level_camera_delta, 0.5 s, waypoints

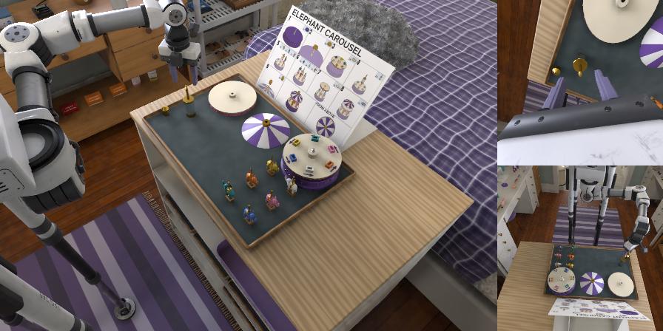R -198 703 894, 0 100 0, 97 0 -23, 54. Base. Camera 858, 0 79 62, 100 0 0

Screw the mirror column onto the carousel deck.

R500585499 B500500500
